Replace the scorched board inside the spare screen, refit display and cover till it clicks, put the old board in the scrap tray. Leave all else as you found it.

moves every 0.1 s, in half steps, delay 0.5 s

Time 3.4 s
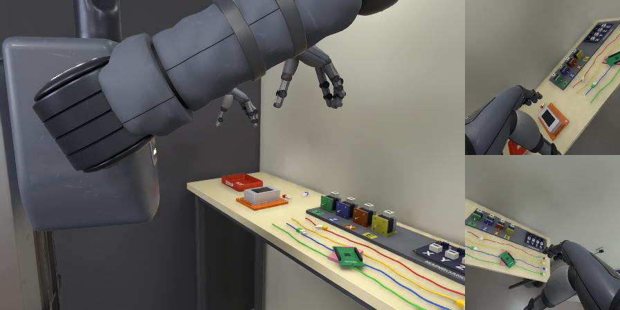C512 R540512443500600500597500524096t515488623i521606624m504606625r487607622l472604602e540472360 L505536540500600500403500476096t515512623i521394624m504394625r487393622l472396602e419537538

R500500502 B512501575
L498500500 B512501578
B513501579
B512501578
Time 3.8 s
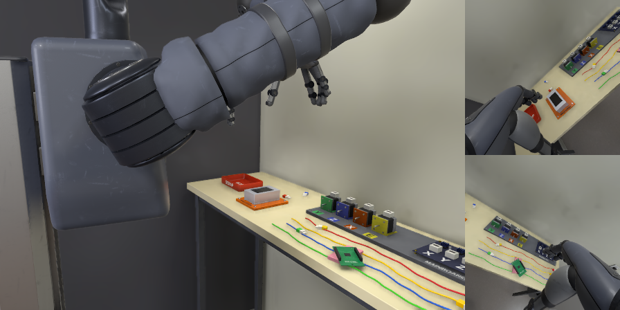C512 R536512460500600500592500539096t515488623i521606624m504606625r487607622l472604602e549472378 L485536551500600500408500461096t515512623i521394624m504394625r487393622l472396602e401537534

B512501575
B511501572
B510501566
B509501560
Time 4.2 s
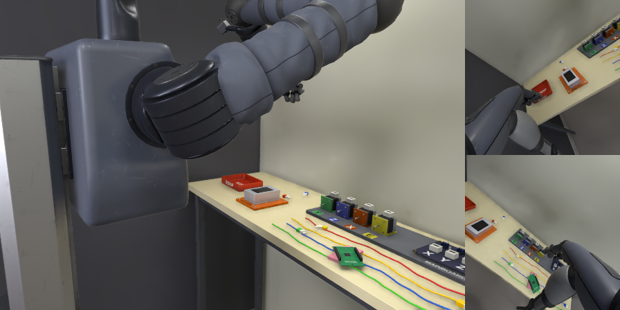C512 R525512483500600500581500559096t515488623i521606624m504606625r487607622l472604602e557472406 L455536560500600500419500441096t515512623i521394624m504394625r487393622l472396602e377538525

B508501552
L502498500 B507501543
R502500498 B506500533
B504500523
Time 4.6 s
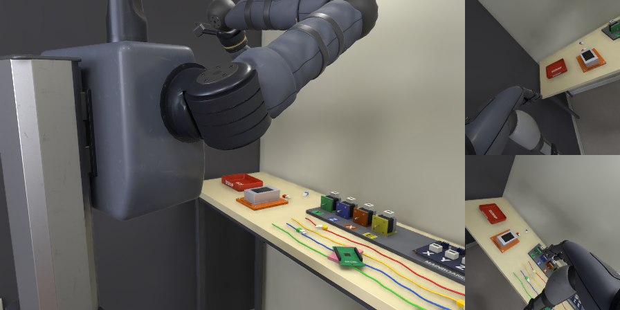C512 R509512503500600500565500576096t515488623i521606624m504606625r487607622l472604602e558472435 L424536562500600500435500424096t515512623i521394624m504394625r487393622l472396602e356538509

L504500498 B502500513
R504500496 L504498498 B503500502
R502498496 L502498498 B510500487
B521500470
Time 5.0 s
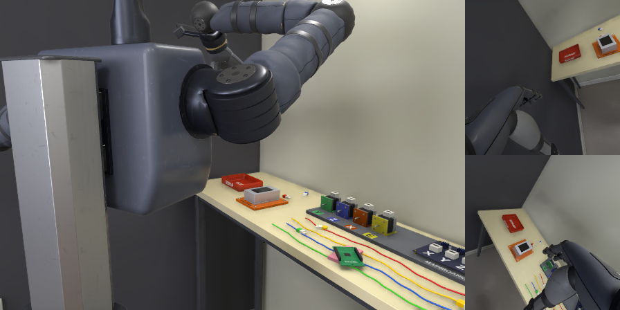C512 R496512515500600500552500586096t515488623i521606624m504606625r487607622l472604602e555472456 L401536558501600500448500415096t515512623i521394624m504394625r487393622l472396602e343538496

R507502507 L507502507 B533499453
R513506509 L513504511 B543498440
B549497433
B551497431
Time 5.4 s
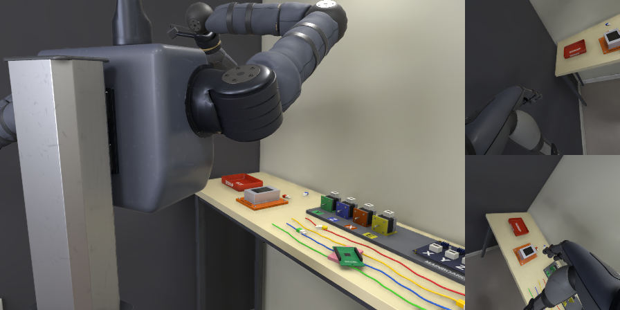C512 R492512518500600500548500588096t515488623i521606624m504606625r487607622l472604602e554472462 L396536557501600500452500412096t515512623i521394624m504394625r487393622l472396602e341537493

B550497432
L499496494 B547497436
B541498444
L498498498 B532498458
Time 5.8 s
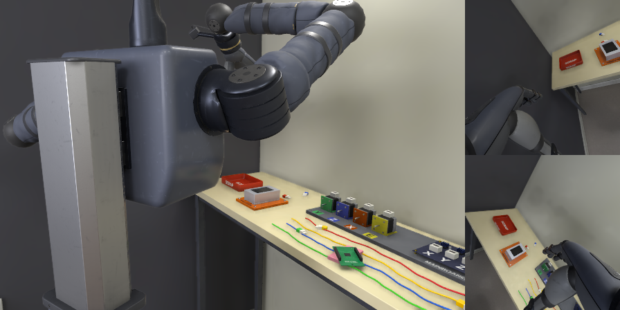C512 R511512523501600500558499581096t515488623i521606624m504606625r487607622l472604602e566472459 L421536574501600500442500419096t515512623i521394624m504394625r487393622l472396602e358537517

B520499473
L490496495 B508499489
R487494495 L485496492
hold
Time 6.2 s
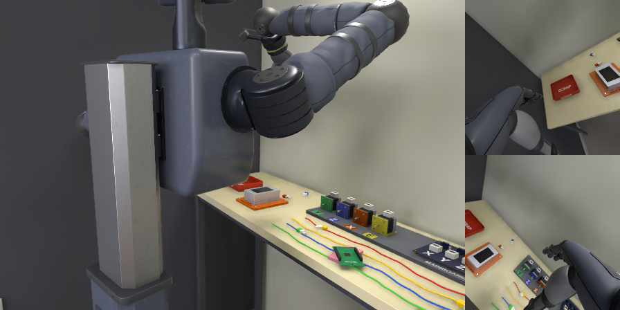C512 R545512527500600500574500568096t515488623i521606624m504606625r487607622l472604602e585472453 L467536596500600499426500432096t515512623i521394624m504394625r487393622l472396602e393537552

L496500500
hold
hold
hold
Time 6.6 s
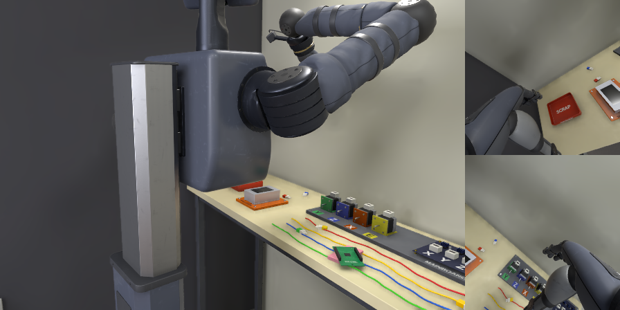C512 R561513526499600500579500561096t515488623i521606624m504606625r487607622l472604602e593472449 L490536602499600499420499440096t515512623i521394624m504394625r487393622l472396602e411537565

hold
hold
hold
B500500500
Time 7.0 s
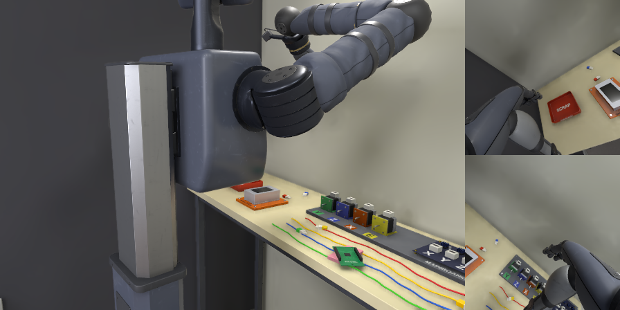C512 R559512526500600500579500561096t515488623i521606624m504606625r487607622l472604602e592472450 L487536601500600500421500439096t515512623i521394624m504394625r487393622l472396602e410537565

Lr500502500
Li501500500m501500500r500520501l501508504
Li502500500r501551487l503537506
Li502500500m502500500r502562458l507561486
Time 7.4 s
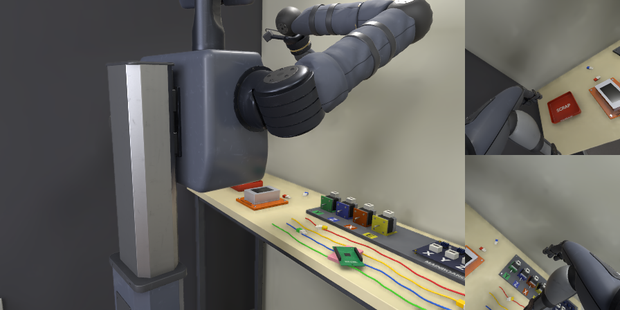C512 R559512526500600500579500561096t515488623i521606624m504606625r487607622l472604602e592472450 L487536601500600500421500439096t515512623i521394624m504394625r487393622l472396602e410537565

Lr502542447l506554460
Lr502516462l505527456
Lr501502486l501504474
Lr500500498l500500491
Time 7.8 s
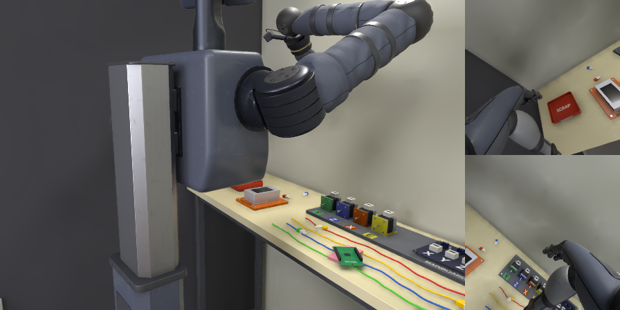C512 R559512526500600500579500561096t515488623i521606624m504606625r487607622l472604602e592472450 L487536601500600500421500439096t515512623i521394624m504394625r487399622l472397603e410537565

Lr500500498
Rr500499500 Ll500500498
Ri501500500m501500500r500480501l501492504 Lr500500498l500500498
Ri502500500m502500500r501448487l503463506 Lr500500498
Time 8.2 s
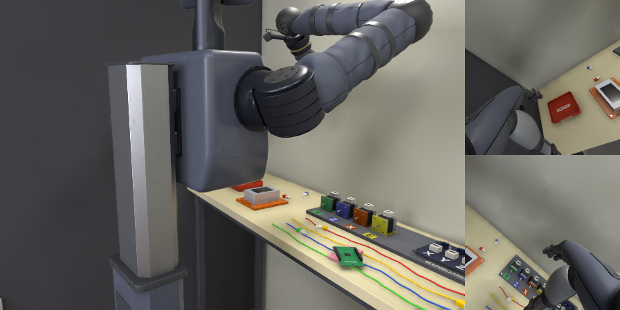C512 R559512526500600500579500561096t515488623i521606624m504606625r487607622l472604602e592472450 L487536601500600500421500439096t515512623i523394624m506394625r490460572l479462572e410537565

Ri502500500r502437457l507439486 Ll500500498
Rr502458447l506447460 Lr500499499
Rr502486461l505473456 Lr500499499
Rr501499487l501496474 Ll500499499
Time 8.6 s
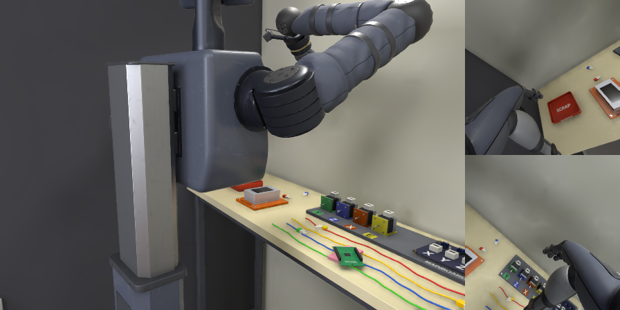C512 R559512526500600500579500561096t515488623i521606624m504606625r487606622l472604602e592472450 L487536601500600500421500439096t515512623i523394624m506394625r490461568l479462562e410537565

Rr500500498l500500491
R500500502502502502500t500504501i501493501m500496500r500500497l500501494 Lt500496501i501507501m500504500
R499504510509510509500t500512501i501486501m500488500l500500496 L507506495500506500500t500495501m500505500
R496508522516518520500i500491501m500488500 L513516489500516500500m500505500
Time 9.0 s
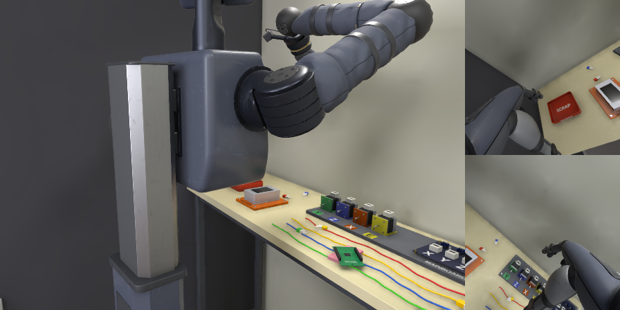C512 R559512526500600500579500561096t515488623i523606624m506606625r489540576l479539579e592472450 L487536601500600500421500439096t515512623i523394624m506394625r490460566l478462560e410537565

R494512538525530533500t500506500i500496500m500495500 L526536481500532500500t500497501m500501500
R495514548530542541500t500504500i500498500m500496500 L541554470500546500500t500493501i499503500m500503500r500500499
R497516550531548548500t500507501i500496500r500500499l500500499 L552566463500558500500t500498500i499500500r500501500
R497514548531548550500t500502500i500498500 L557572460500564500500t500496501i500502501r500500499
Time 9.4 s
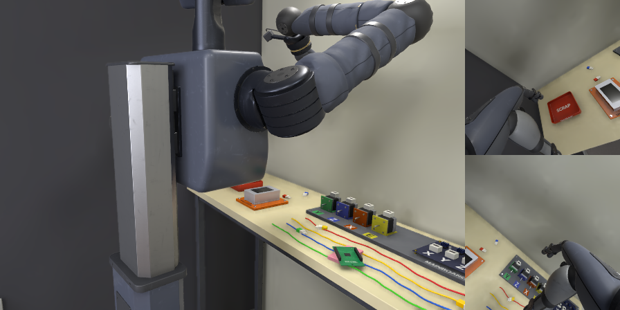C512 R559512526499600502580500560096t515490624i524601625m506604625r490540568l479539561e592472450 L487536601500600500420500440096t515510624i524399625m506396625r490460566l478461559e410537565

R501512544529550549500t500507500i500498500m500497500 L557574458500566498500t500502499i500498500r500500501
R503510543525550549500t500498500i500501500m501499500 L559574456500568498500
R506510539523548547500l500500501 L557570460500564498500
R508510535519546544500i500501500 L550566465500560500500e535490530
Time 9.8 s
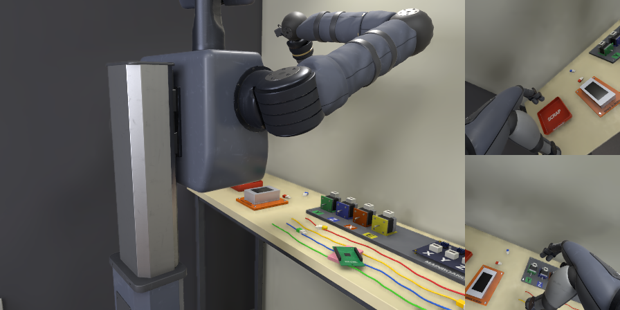C512 R557515536476594523591513539078t515500624i524593626m506594625r490540566l479539560e594478452 L494545596500600500407500464087t515504625i524403625m506400625r490460566l478461559e410539564

R512510534517548546500 L550568463498560500500e560536525
R514512534517550550500 L557572460498564498500
R519514532517552552500 L559574458500566498500
R521518528515554552500 L559574458500566500500
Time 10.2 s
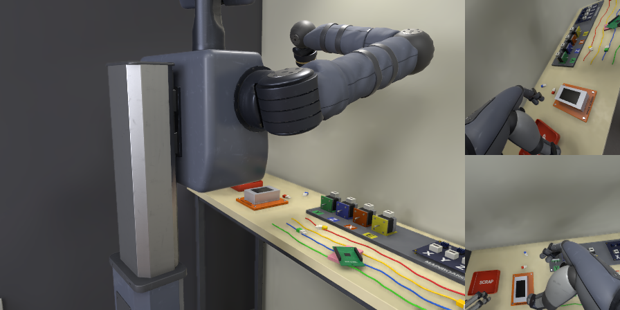C512 R556516547459574553590543510072t515504625i524591626m506591625r490540566l478539559e597487454 L507561587500600500401500513088t515504624i523402626m506401625r490460566l478461559e412537566

R523520525511554551500 L552568463500558500500
R526522523509554551500 L541560470502546498500
R524524519506554553500 L524544480502530498500
R524526517506554553500 L509526489500514500500
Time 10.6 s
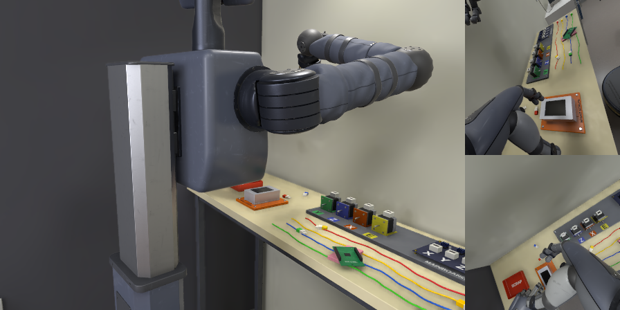C512 R559518555461550577568573487075t515502625i524592626m507591625r490540566l478539560e598496456 L519577579500600499418501557089t515505624i523401625m506401625r490460566l478461559e425542572

R527530515505554551500 L502510496
R527534511501554550500 L500504500500500500500
R525536507500554552500
R526540505498554552500
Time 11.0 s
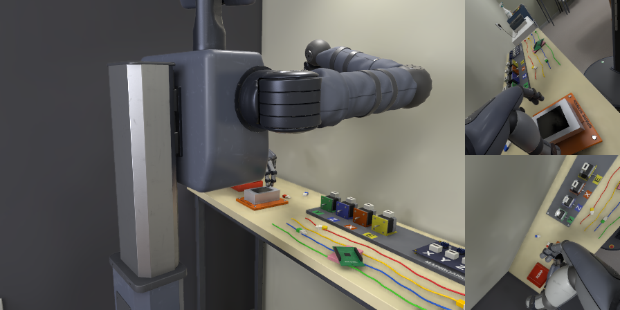C512 R565522562480532593526593474075t515502625i524592626m507591625r490540566l478539560e599505457 L529591571500600500446500584089t515505624i523401625m506401625r490460566l478461559e444555572

R526542503496554552500
R524544501497554550500
R520546498495554550500
R521548496493554549500
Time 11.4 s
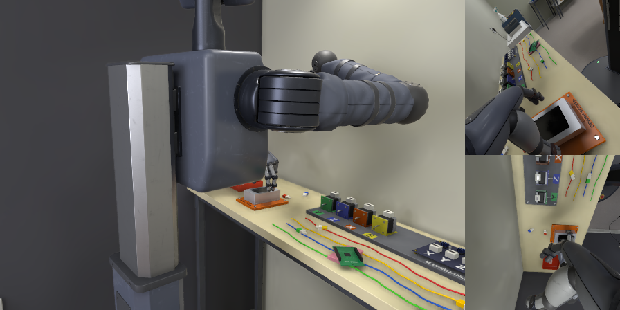C512 R572528565508527596477594475075t515502625i524592626m507591625r490540566l478539560e599514457 L530593571500600500450500586089t515505624i523401625m506401625r490460566l478461559e447557572

R517550494493554549500
R515550492491556549500
R513550489489556549500
R511550489489554549500
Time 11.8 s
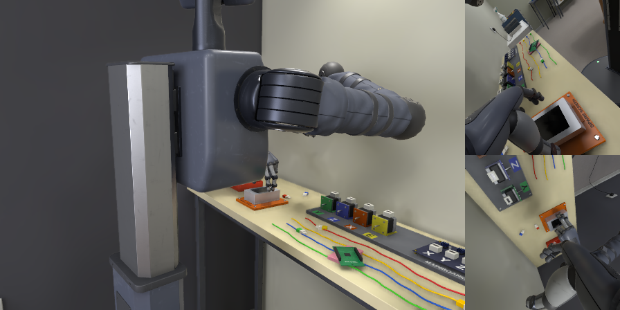C512 R578539565533538586436576491075t515502625i524592626m507591625r490540566l478539560e598523457 L530593571500600500450500586089t515505624i523401625m506401625r490460566l478461559e447557572

R509552487489554547500
R507552487487556547500
R505550487487556547500
R503548486487556547500
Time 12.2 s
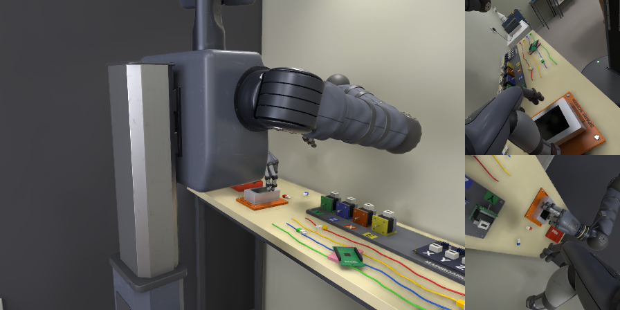C512 R583550563547559566414548519075t515502625i524592626m507591625r490540566l478539560e597531457 L530593571500600500450500586089t515505624i523401625m506401625r490460566l478461559e447557572

R503550486485556545500
R501550486485556545500
R499548488483558544500
R499546488483558542500
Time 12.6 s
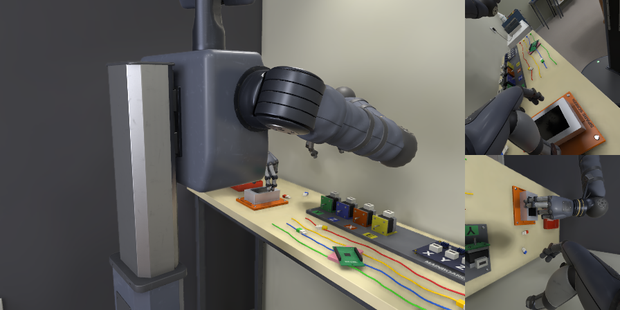C512 R584563560543581539417519552075t515502625i524592626m507591625r490540566l478539560e594538456 L530593571500600500449500586089t515505624i523401625m506401625r490460566l478461559e447557572

R499538490486548537500
R499530492489536527500
R498516496494522515500
hold
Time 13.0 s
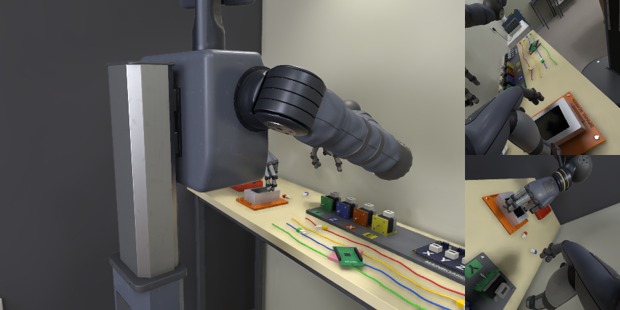C512 R584574556524596514443502582075t515502625i524592626m507591625r490540566l478539560e592546455 L530593571500600500449500586089t515505624i523401625m506401625r490460566l478461559e447557572

hold
L500508500t500497500i500502500m500502500
L500518502500502500500t500493500i500505500m500505500
L502528502
